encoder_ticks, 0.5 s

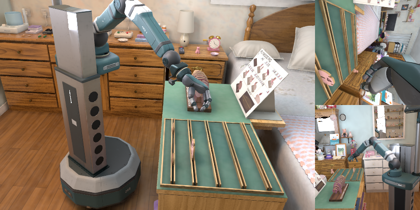R joints 96 46 81 -7 -64, -46 -756 214, -60 -49 -63, 64 -77 -1, 9, tips 15 35 125, 21 59 125, 4 59 126. Torso joints 591. Base. Camera -823 -1183 706, 67 56 -49, 65 -76 3
3143,2574,2968,1972,1316,9,15,35,125,21,59,125,4,59,126,591,0,0,2048

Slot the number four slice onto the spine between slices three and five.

3142,2574,2968,1972,1317,8,15,35,125,21,59,125,4,59,125,591,20,0,2021
